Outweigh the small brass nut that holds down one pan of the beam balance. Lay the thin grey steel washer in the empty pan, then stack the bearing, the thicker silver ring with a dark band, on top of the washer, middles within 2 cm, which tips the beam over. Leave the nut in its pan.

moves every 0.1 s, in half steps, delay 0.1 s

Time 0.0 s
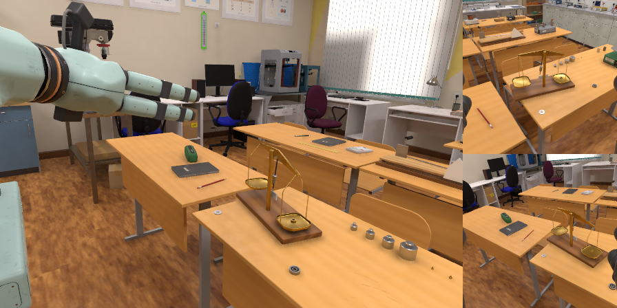C516 R460512378526517595594519471153t500408677i515590678m485590678e376446339 L396523513598522501503494400152t500592677i515409678m485409678e293448457

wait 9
R501500503
R503504515t500504500i500497500m500497500
R505508530498498499500t500507500i500493500m500493500
R508510545496498500500t500510500i500490500m500490500
R511514556494500499500t500510500i500490500m500490500
R515520571492500498500t500509500i500490500m500490500
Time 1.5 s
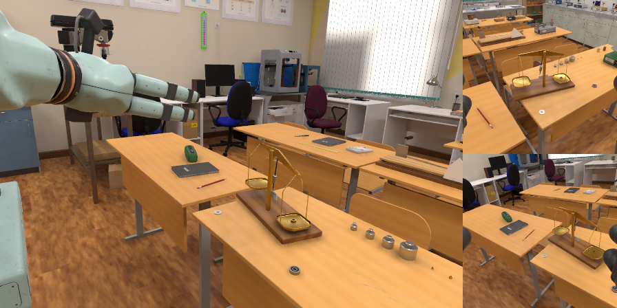C516 R461513384525518595594519472145t500415677i515583679m485583679e377446339 L397523513598522501503494400152t500592677i515409678m485409678e293448457

R516526581491500500500t500507500i500490500m500490500
R518534591489500499500t500506499i500490499m500490499
R518540598488500498500t500506499i500490499m500490499
R518544602486500497500t500506500i500489500m500489500e532500503
R517546600485500499500t500507500i500489500m500489500
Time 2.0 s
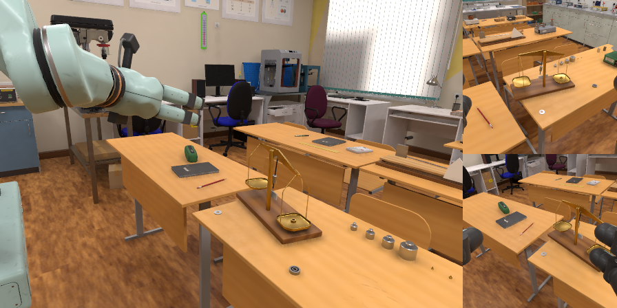C516 R465521406523526594595515472117t500428677i515567678m485567678e381446340 L396523513598522501503494400152t500592677i515409678m485409678e293448456

R518548598483500498500t500508500i500489500m500489500
R517550597484498496500t500509500i500489500m500489500
R516550590484498496500t500509500i500489499m500489499
R516548581485500499500t500509500i500488493m500488493
R514546575486500497500t500509500i500488488m500488488
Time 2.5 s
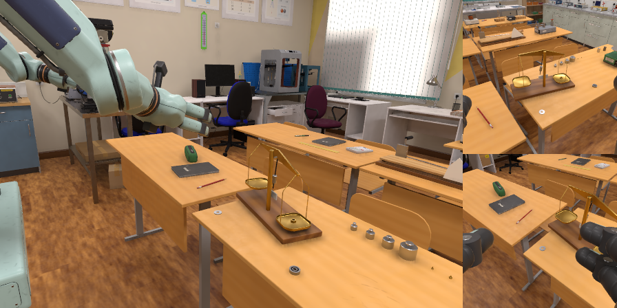C516 R470535432521538590596509473089t500440677i515550678m485550678e399449334 L396523513598522501503494400152t500592677i515409678m485409678e293448456

R512544572486500497500t500509500i500489485m500489485
R512542567486500497500t500509497i500490489m500490489
R510538557488500498500t500510492i500496494m500496494
R507532547491500500500t500511487i500497498m500497498
R506528540492500498500t500510485i500497499m500497499
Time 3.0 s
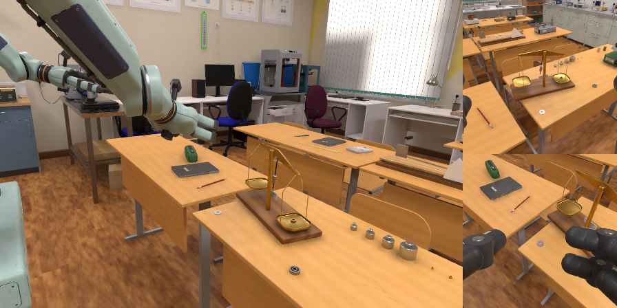C516 R473547451521548585596504474056t500454674i515533661m485533661e426460329 L397523513598522501503494400152t500592677i515409678m485409678e293448456

R505528537492498498500t500510489
R507526538492498498500t500504500
R508528536491500500500t500496503
R507528538491500500500t500498499
R505528537492500498500t500502496
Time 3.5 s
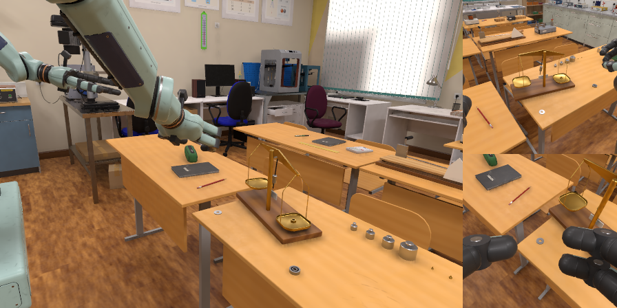C516 R475555461520554582597502475043t500465662i515530660m485530660e436463338 L397523513598522502503494400152t500592677i515409678m485409678e293448456

R507528538492500498500t500505497
R507532542492498498500t500500499i500499500m500499500
R509540548489498499500t500502500i500499500m500499500
R510544553489500499500i500499500m500499500
R513552561488500498500i500501500m500501500
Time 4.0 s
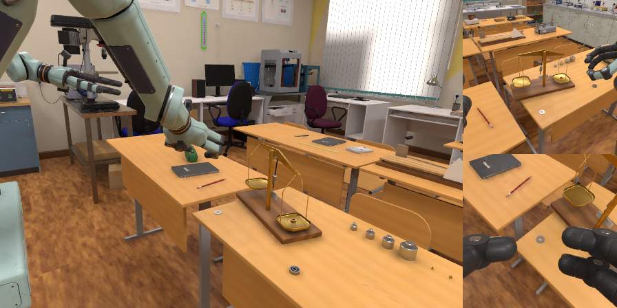C516 R477564472519560578597499477041t500466659i515530660m485530660e441465354 L396523513598522502503494400152t500592677i515409678m485409678e293448456

R515564571486498497500i500501500m500501500
R515574578484498496500
R515578578484498496500
R516578576486498497500
R516582572486498497500
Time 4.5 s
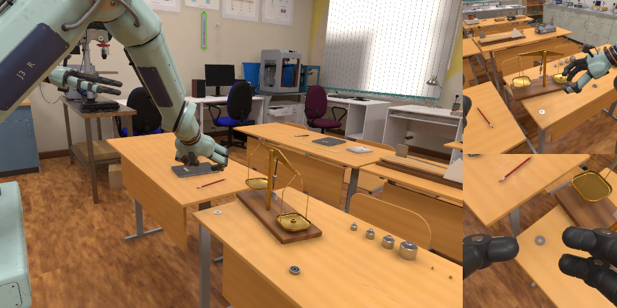C516 R480582491519569570598494479040t500468659i515530660m485530660e445473382 L397523513598522502503494400152t500592677i515409678m485409678e293448456

R517586570486500497500
R515586567488500498500
R515584558490500497500
R513578548492498498500
R513568536494500499500
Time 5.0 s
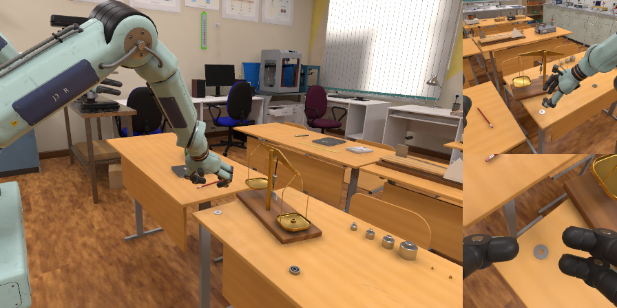C516 R484604509519577561598490482040t500468659i515530660m485530660e448491405 L396523513598522502503494400152t500592677i515409678m485409678e293448456

R511558526496500498500
R508546520
R506536510498500499500
R504524505
hold
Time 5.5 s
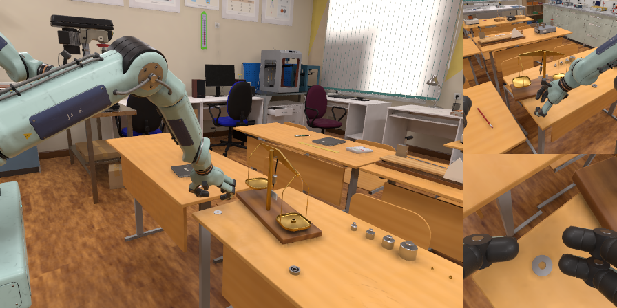C516 R487619516519579558598488484040t500468659i515530660m485530660e450504414 L396523513598522501503494400152t500592677i515409678m485409678e293448457

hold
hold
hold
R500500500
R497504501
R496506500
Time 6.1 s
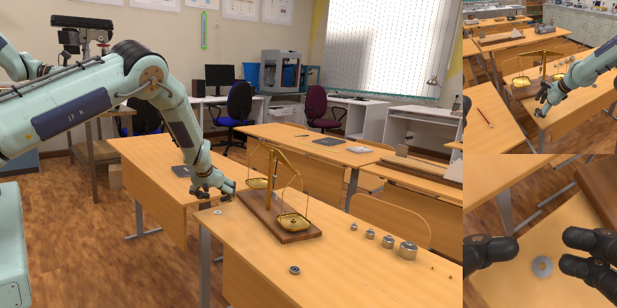C516 R487620516519579558598488484040t500468659i515530660m485530660e450505415 L396523513598522501503494400152t500592677i515409678m485409678e293448457

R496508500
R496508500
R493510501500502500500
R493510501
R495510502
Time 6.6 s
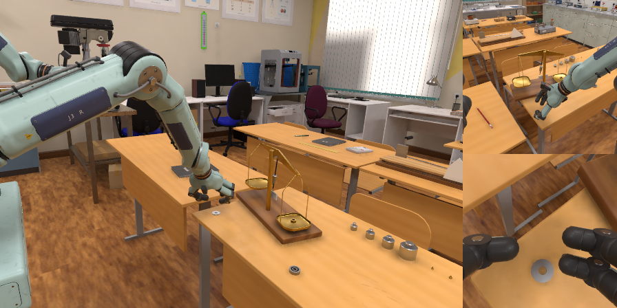C516 R486623516519579558598488483040t500468659i515530660m485530660e449505417 L397523513598522501503494400152t500592677i515409678m485409678e293448457

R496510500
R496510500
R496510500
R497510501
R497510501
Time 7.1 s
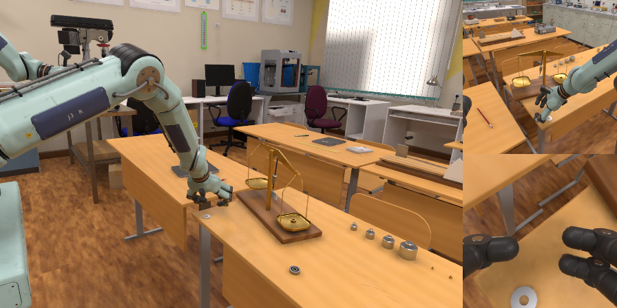C516 R484625517520579558598488483040t500468659i515530660m485530660e447506419 L396523513598522501503494400152t500592677i515409678m485409678e293448457

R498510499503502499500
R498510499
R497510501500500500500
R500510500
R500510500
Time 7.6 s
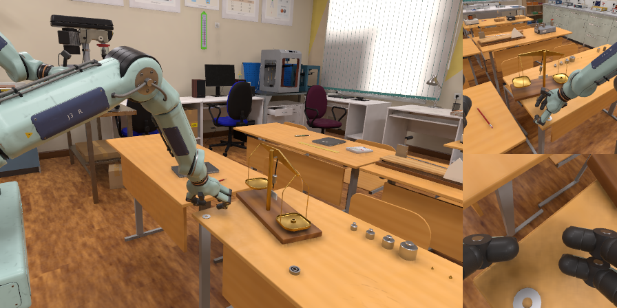C516 R484628517520578559598488482040t500468659i515530660m485530660e446508421 L396523513598522501503494400152t500592677i515409678m485409678e293448457

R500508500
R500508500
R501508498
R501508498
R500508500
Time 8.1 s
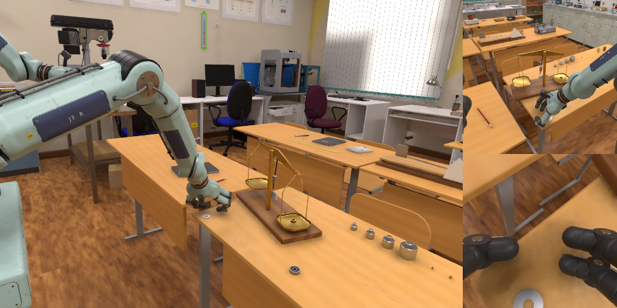C516 R484631517520579558598488482040t500468659i515530660m485530660e446509422 L396523513598522501503494400152t500592677i515409678m485409678e293448457

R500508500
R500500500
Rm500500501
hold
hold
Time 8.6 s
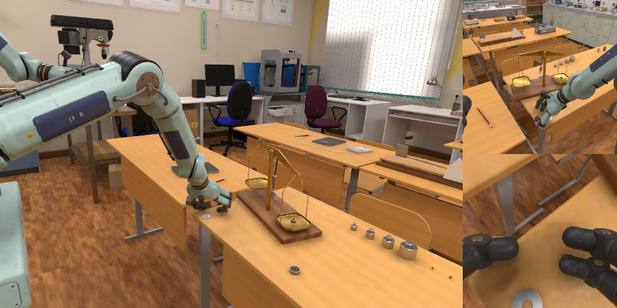C516 R484631517520579558598488482040t500468659i515530660m485530660e446510422 L396523513598522501503494400152t500592677i515409678m485409678e293448457

hold
hold
R497490496
R497478494497500501500
R496474491489500503500
R493478487480500508500
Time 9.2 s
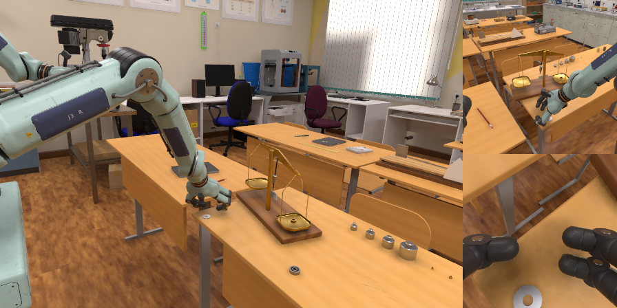C516 R483628516520580557598488482040t500468659i515530660m485530660e446508421 L396523513598522501503494400152t500592677i515409678m485409678e293448457

R497482485475500509500
R498484483472500510500e529514475
R494488481469500511500e523522487
R494492481467500512500
R492496480464500513500
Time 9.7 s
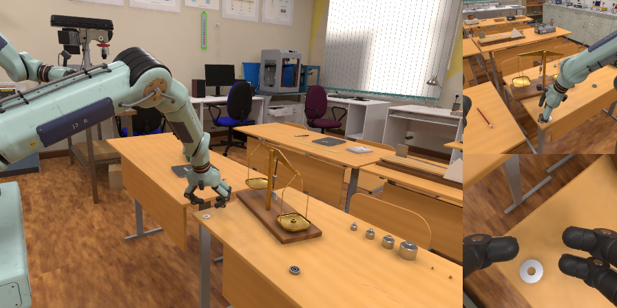C516 R482624511513592536598493484040t500468659i515530660m485530660e452509416 L396523513598522501503494400152t500592677i515409678m485409678e293448457

R492500480464500513500
R491504482467500512500
R491508482469500511500e491552529
R492510485475500509500e496554525
R496512486481500506500e497546519
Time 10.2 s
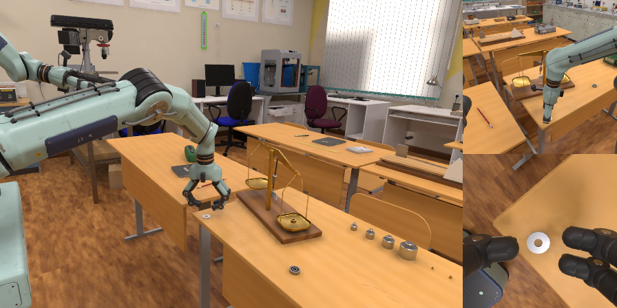C516 R480625505503600507599498486040t500468659i515530660m485530660e451519422 L396523513598522501503494400152t500592677i515409678m485409678e293448456

R496508491488500505500
R497504496
hold
hold
R500502500
R501506498
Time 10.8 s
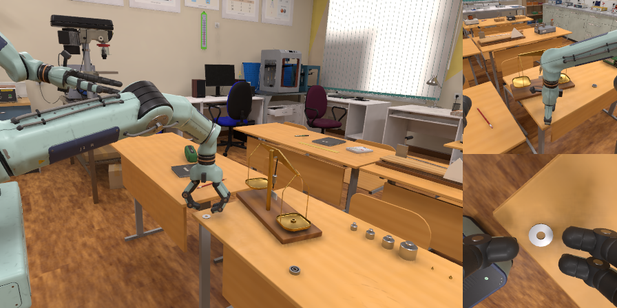C516 R479627503500600500599500486040t500468659i515530660m485530660e450526424 L396523513598522501503494400152t500592677i515409678m485409678e293448456

R501508498e505508498
R501510498e507510495
R501510498498500499500e507516495
R499510497e508516493
R501508498e506510494
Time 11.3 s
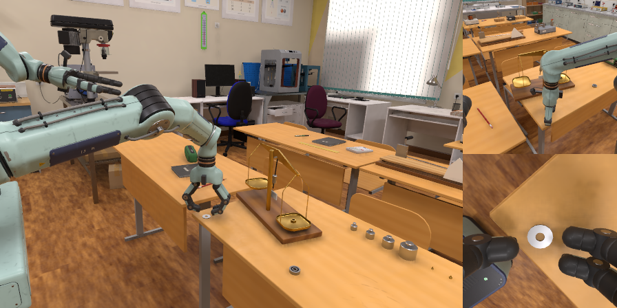C516 R479629503500600500599500486040t500468659i515530660m485530660e452529424 L396523513598522501503494400152t500592677i515409678m485409678e293448457

R501508498e505508496
R500510500e505512496
R500510500e506512494
R500512500e505514496
R500510500e504512497
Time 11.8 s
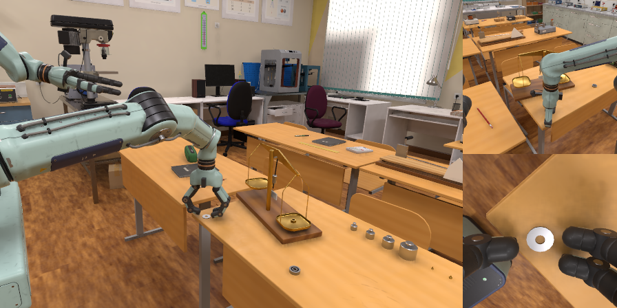C516 R479631502500600500599500486040t500468659i515530660m485530660e453532423 L396523513598522501503494400152t500592677i515409678m485409678e293448457

R500510500e506514494
R500508500e506512492
R500508500e506514494
R500508500e504510493
R500500500
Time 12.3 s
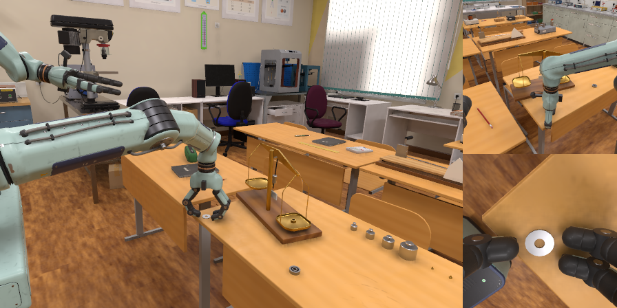C516 R479633502500600500599500486040t500468659i515530660m485530660e455535422 L396523513598522501503494400152t500592677i515409678m485409678e293448457

hold
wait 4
Rt500501500i500499500m500499500
Rt500504500i500496500m500496500
R498500499t500505500i500495500m500495500
Ri500495500m500495500
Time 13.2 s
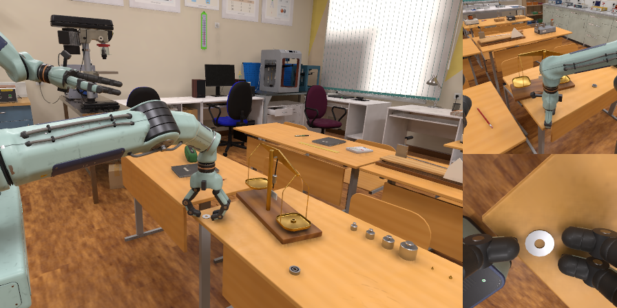C516 R479633502500600500599500486037t500469659i515529660m485529660e455536422 L396523513598522501503494400152t500592677i515409678m485409678e293448457

Rt500503500i500495500m500495500
Rt500502500i500495500m500495500
Rt500503500i500495500m500495500
Rt500503500i500495500m500495500
Rt500504500i500495500m500495500
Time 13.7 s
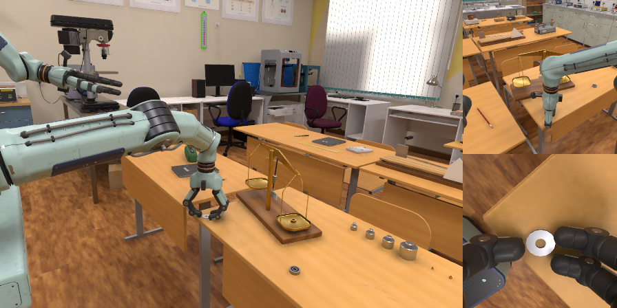C516 R479633502500600500599500486025t500475659i515522660m485521660e455536422 L396523513598522501503494400152t500592677i515409678m485409678e293448457

Rt500504500i500495500m500495500
Rt500504500i500495500m500495500
Rt500501499i500499499m500499499
R500502500t500503497i500498498m500498498
hold
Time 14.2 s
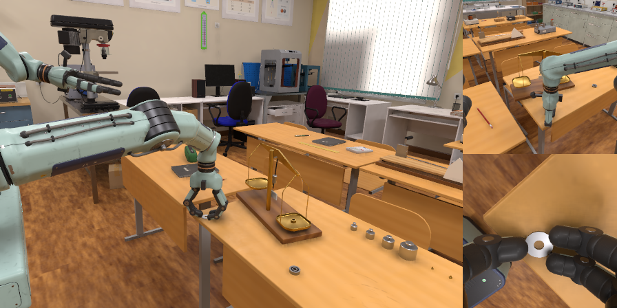C516 R479633502500600500599500486018t500477660i515518661m485517661e455536422 L396523513598522501503494400152t500592677i515409678m485409678e293448457

Rt500504498i500496499m500496499
hold
hold
R500494500
R500490500
R500484500
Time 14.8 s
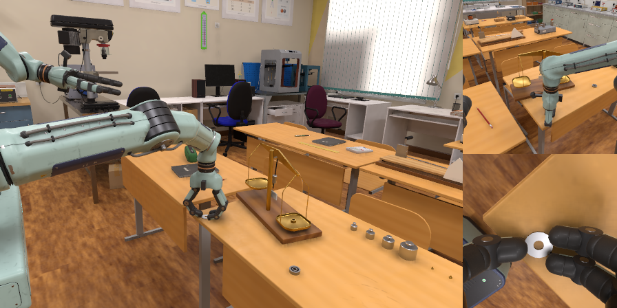C516 R479633502500600499599500486018t500477659i515517661m485517661e455536422 L396523513598522501503494400152t500592677i515409678m485409678e293448457

R500482500
R502474501504498497500
R504468502507496495500
R506460501511496492500
R507456499517494489500
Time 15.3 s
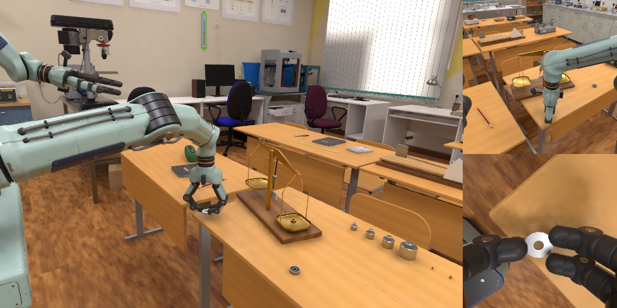C516 R480627503502600502599498487018t500477659i515517661m485517661e456530419 L396523513598522501503494400152t500592677i515409678m485409678e293448457

R509450500524490485500
R512448502527488483500
R514450503527488483500
R516454504528490481500
R519454503530488482500
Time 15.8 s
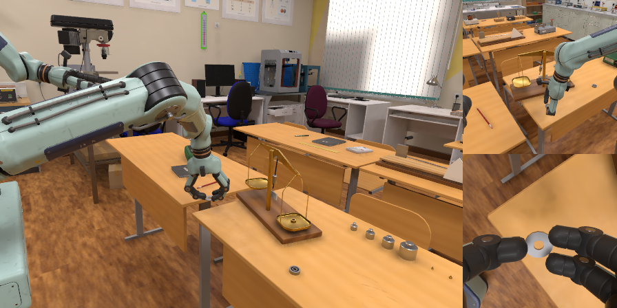C516 R483614504515596523599486494018t500477659i515517661m485517661e461514406 L396523513598522501503494400152t500592677i515409678m485409678e293448457

R520456504530488482500
R524456506529488479500
R528458508529488479500
R534458509530488482500
R542462511526490484500
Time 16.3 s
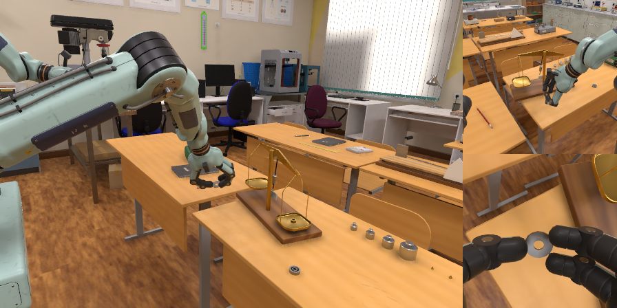C516 R489602506528582550595469499018t500477659i515517661m485517661e463502394 L396523513598522501503494400152t500592677i515409678m485409678e293448457

R549472519517492489500
R549484523
R542494522
R531498519503500499500
R515502510
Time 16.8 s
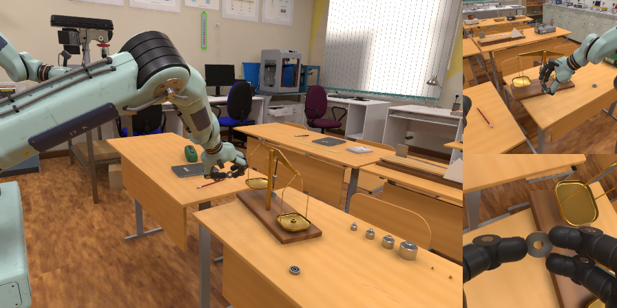C516 R501595511530573561592462500018t500477659i515517661m485517661e465504391 L396523513598522501503494400152t500592677i515409678m485409678e293448457

R505500503
hold
hold
R506502506
R514504512
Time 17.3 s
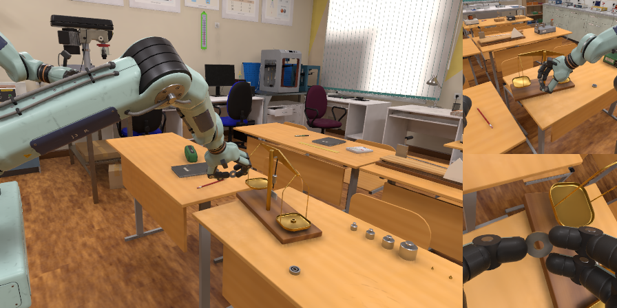C516 R503596512531572562592461499018t500477659i515517661m485517661e465506391 L396523513598522501503494400152t500592677i515409678m485409678e293448457

R520506517
R526508520
R531508523
R533512527
R534514529
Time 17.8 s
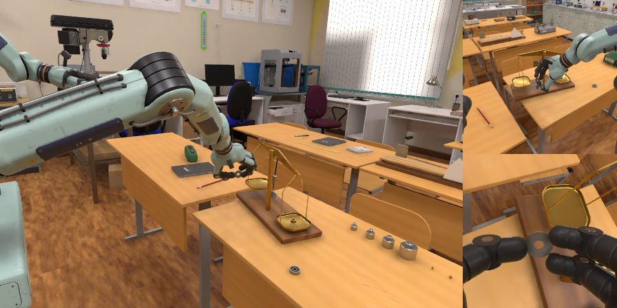C516 R508597517530572562592462500018t500477659i515517661m485517661e467512395 L396523513598522501503494400152t500592677i515409678m485409678e293448457

R536518530500502500500
R536518530
R536520530500500500500
R535524528
R532526526
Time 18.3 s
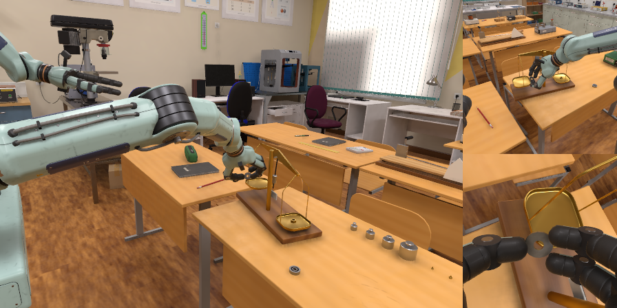C516 R518602525530573561593462500018t500477659i515517661m485517661e467527402 L396523513598522501503494400152t500592677i515409678m485409678e293448457

R526524523
R521520520
R517518516
R514516512
R510514507
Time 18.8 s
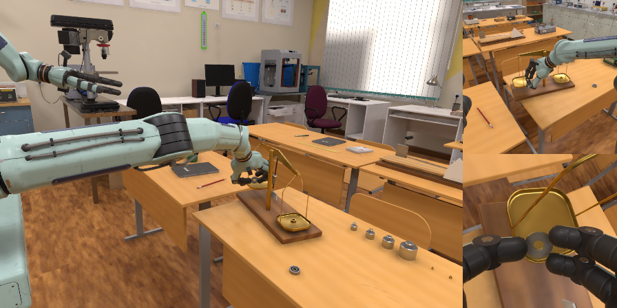C516 R524608531530573561593462500018t500477659i515517661m485517661e464540410 L397523513598522501503494400152t500592677i515409678m485409678e293448457

R507510504t500503499i500497498m500497498
R504504502t500501500i500499500m500499500
Rt500499500i500501500m500501500
hold
Rt500499500i500502500m500502500
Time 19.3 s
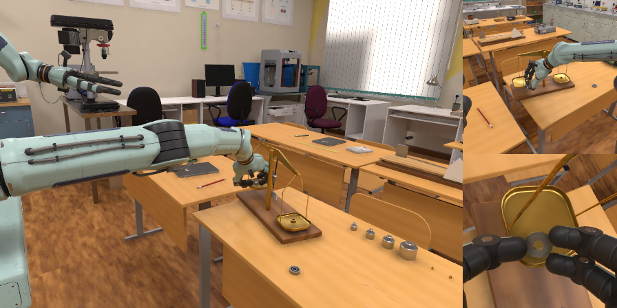C516 R526611532530573562593462499019t500476659i515517661m485517661e463544413 L396523513598522501503494400152t500592677i515409678m485409678e293448457

Rt500498500i500502500m500502500
Rt500496500i500506500m500507500
Ri500506500
Rt500499499m500505499
hold
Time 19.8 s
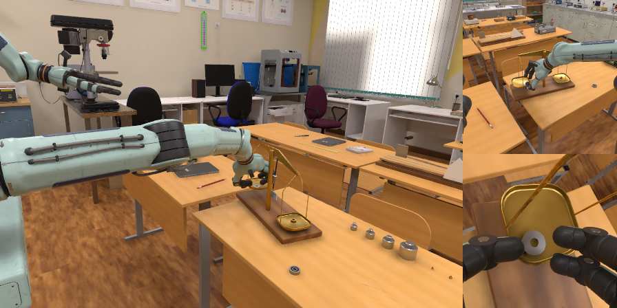C516 R526611532530573562592462499028t500473659i515523661m485523661e463544413 L396523513598522501503494400152t500592677i515409678m485409678e293448457

hold
Rt500501500
hold
Ri500500499
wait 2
R496492495
R490482493
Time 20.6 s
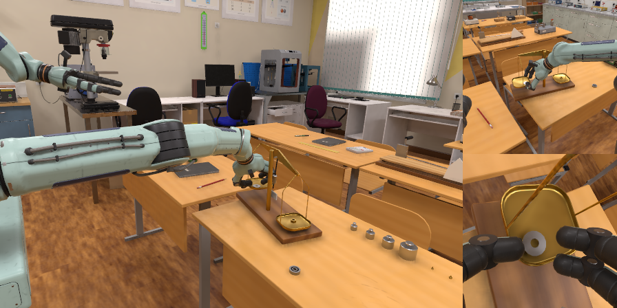C516 R526611532530573562592462499029t500474659i515525660m485525660e463544413 L396523513598522501503494400152t500592677i515409678m485409678e293448457

R483474484
R474470480
R466466471
R455464465
R446466456
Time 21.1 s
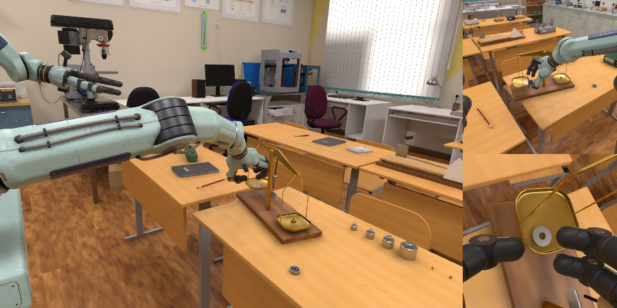C516 R519603527531572562592461499029t500474659i515525660m485525660e466531405 L397523513598522501503494400152t500592677i515409678m485409678e293448457

R440468450t500499500i500502500m500502500
R432472444t500495500i500505500m500505500
R429476438t500493500i500507500m500507500
R444482423
R468488406m500503500
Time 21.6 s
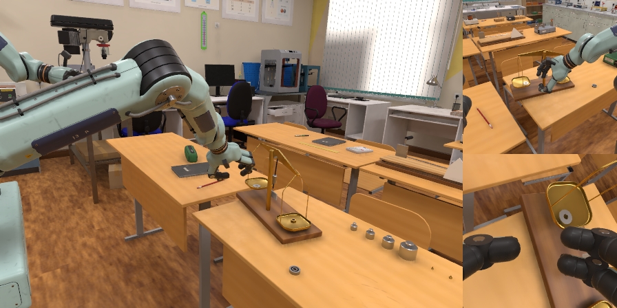C516 R503595512531572562592461499039t500468659i515530660m485530660e465507393 L396523513598522501503494400152t500592677i515409678m485409678e293448457

R498498397495500504500
R518504397493500505500
R529508407489500508500e515494429
R533508420485500508500e525516432
R537510427482498509500
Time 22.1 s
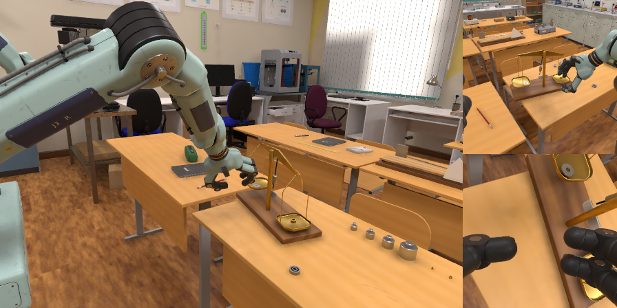C516 R505595486529577557594465500043t500466658i515532660m485532660e465495374 L396523513598522501503494400152t500592677i515409678m485409678e293448457

R543512423478498511500
R549516415475500514500
R553520413472500515500
R556524414471498516500
R557528417471498516500
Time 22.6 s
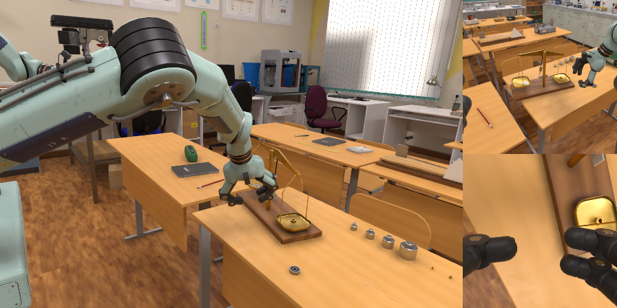C516 R517600463520590539597476507043t500466659i515532660m485532660e471502361 L396523513598522501503494400152t500592677i515409678m485409678e293448457

R561530419469500515500
R561534423469500515500
R562540426470500514500
R559544432474500511500
R552544439477500508500
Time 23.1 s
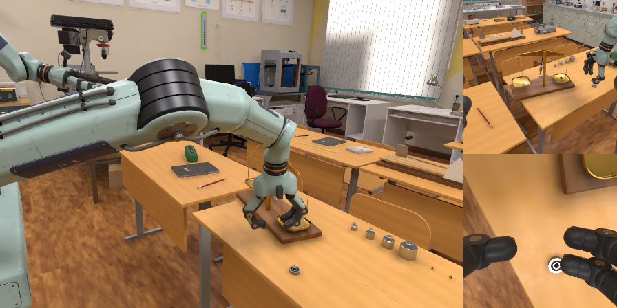C516 R532609442506599515599492512043t500466659i515532660m485532660e476514363 L396523513598522501503494400152t500592677i515409678m485409678e293448457

R544544451482500509500
R536544462486500506500
R528544472489500503500
R520538479492500503500e505550516
R512530486e506540506
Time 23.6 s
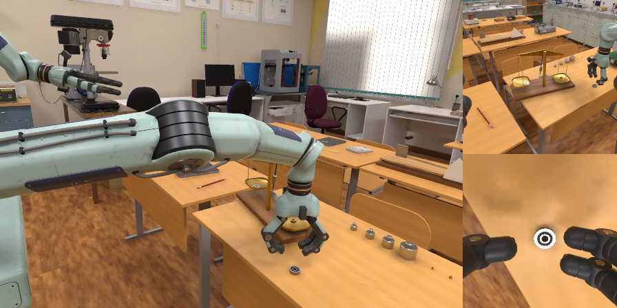C516 R542621430499600502599501513043t500466659i515532660m485532660e478529371 L397523513598522501503494400152t500592677i515409678m485409678e293448457

R507524490
R505512496
hold
hold
R501500498498500499500
R502506496
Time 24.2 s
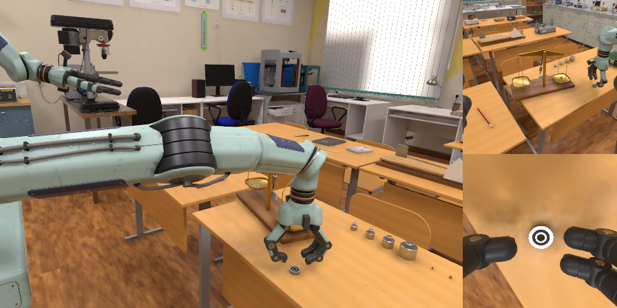C516 R544625429499600501599501513043t500466659i515532660m485532660e479535372 L397523513598522501503494400152t500592677i515409678m485409678e293448457

R502514496
R502522496499502497500
R502526496
R500526500
R500522500
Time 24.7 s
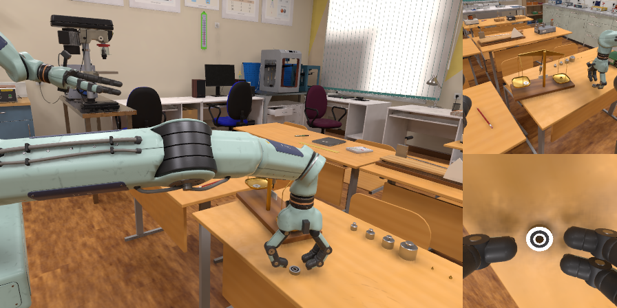C516 R544629428500600499599500512043t500466659i515532660m485532660e479537372 L396523513598522501503494400152t500592677i515409678m485409678e293448457

R500516500
R500510500
hold
hold
hold
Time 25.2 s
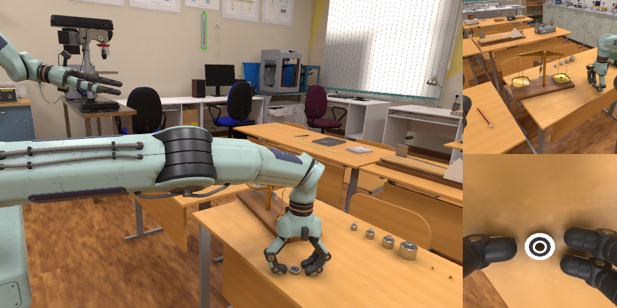C516 R544633428500600499599500512043t500466659i515532660m485532660e479539372 L397523513598522501503494400152t500592677i515409678m485409678e293448457

Rt500506500i500497500m500497500
R500500500t500507500i500495500m500495500
hold
Rt500503500i500495500m500495500
Rt500502500i500495500m500495500
Ri500495500m500495500
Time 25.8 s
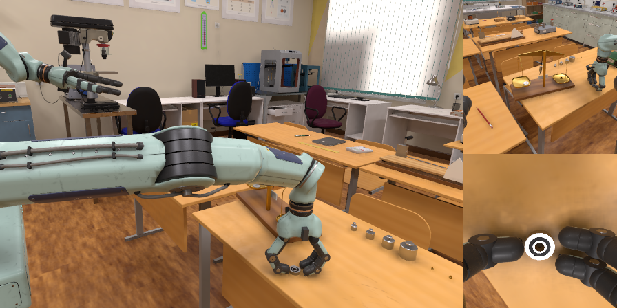C516 R544633428501600499599500512031t500473659i515526660m485526660e479539372 L396523513598522501503494400152t500592677i515409678m485409678e293448457

Rt500502500i500495500m500495500
Rt500503500i500495500m500495500
Rt500504500i500495500m500495500
Rt500499500i500499500m500495500
Ri500501500m500495500
